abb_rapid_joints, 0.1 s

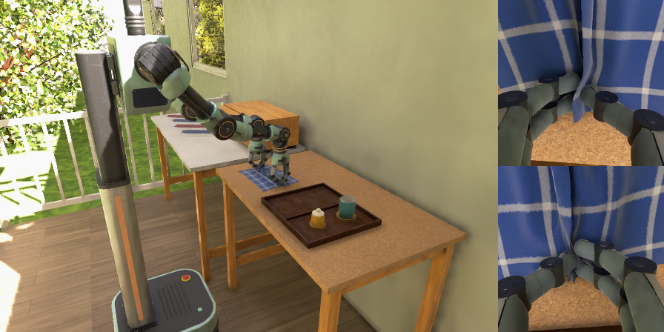R joints 37 -14 40 -12 -75 11, 590 -100 17, 5 0 -100, 100 0 5, 0, tips 0 -12 145, 12 2 146, -12 1 146. L joints 34 -14 45 -11 -78 10, 574 103 16, 2 0 -100, -100 0 -2, 0, tips 0 8 144, 12 -9 145, -12 -11 146. Torso joints 830. Base. Camera -135 -1265 677, 40 83 -39, 90 -44 -2
T_ROB_R: MoveAbsJ [36.9,-13.6,39.8,-11.7,-74.9,10.8], vmax, fine, tool0;
T_ROB_R: g_MoveTo 0.0;
T_ROB_R: Set_thumb [0.0,-11.9,144.7];
T_ROB_R: Set_index [11.5,2.0,145.9];
T_ROB_R: Set_middle [-11.5,1.4,146.4];
T_ROB_L: MoveAbsJ [33.6,-13.7,45.1,-11.5,-78.4,9.8], vmax, fine, tool0;
T_ROB_L: g_MoveTo 0.2;
T_ROB_L: Set_thumb [0.0,7.6,143.5];
T_ROB_L: Set_index [11.5,-8.7,145.3];
T_ROB_L: Set_middle [-11.5,-10.6,145.8];
Set_torso [829.8];
Set_base [0.0,0.0,0.0];

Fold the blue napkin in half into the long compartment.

T_ROB_R: MoveAbsJ [36.9,-13.6,39.4,-11.7,-74.3,10.9], vmax, fine, tool0;
T_ROB_R: g_MoveTo 0.3;
T_ROB_R: Set_thumb [0.0,-2.0,140.7];
T_ROB_R: Set_index [11.5,-4.6,142.9];
T_ROB_R: Set_middle [-11.5,-6.1,143.2];
T_ROB_L: MoveAbsJ [33.8,-13.6,44.4,-11.3,-78.3,9.9], vmax, fine, tool0;
T_ROB_L: g_MoveTo 0.0;
T_ROB_L: Set_thumb [0.0,1.6,140.5];
T_ROB_L: Set_index [11.5,-2.7,143.3];
T_ROB_L: Set_middle [-11.5,-2.9,143.7];
Set_base [0.1,-0.1,0.0];
